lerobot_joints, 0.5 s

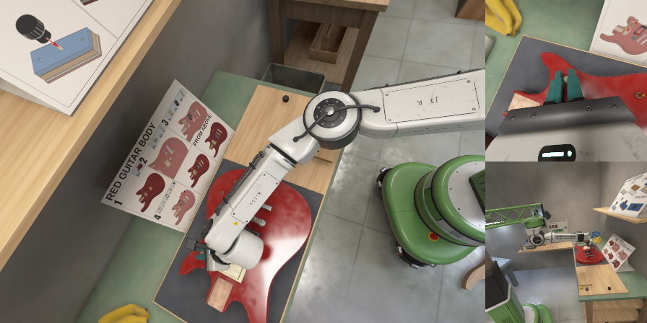R joints 17 78 -102 57 -134 46 65, 1059 135 947, 69 -2 -72, -2 -100 0, 12. Torso joints 528. Base. Camera 804 160 1678, 13 -37 -92, -98 8 -18
{"j1.pos": 17.1, "j2.pos": 78.3, "j3.pos": -102.3, "j4.pos": 57.0, "j5.pos": -133.9, "j6.pos": 46.4, "j7.pos": 64.6, "grip.pos": 12, "t1.pos": 528.3, "forward.pos": 0.0, "left.pos": 0.0, "turn_left.pos": 0.0}

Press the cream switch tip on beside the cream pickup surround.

{"j1.pos": 16.5, "j2.pos": 77.3, "j3.pos": -102.4, "j4.pos": 55.4, "j5.pos": -134.3, "j6.pos": 45.5, "j7.pos": 64.4, "grip.pos": 0, "t1.pos": 528.1, "forward.pos": 0.1, "left.pos": 0.1, "turn_left.pos": 0.0}
